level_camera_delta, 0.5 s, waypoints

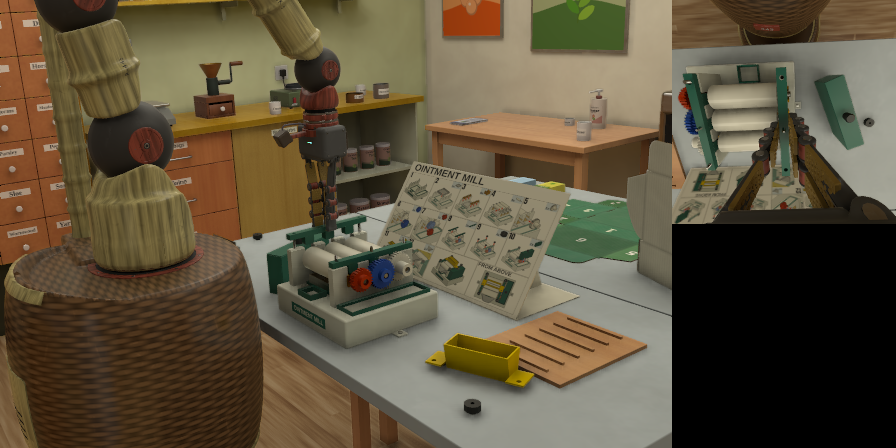R -38 378 1345, 0 100 0, -55 0 83, 13. Base. Camera 1254, -2 28 96, 100 6 0

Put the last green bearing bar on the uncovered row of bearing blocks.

R500512500500500500487 B500500500
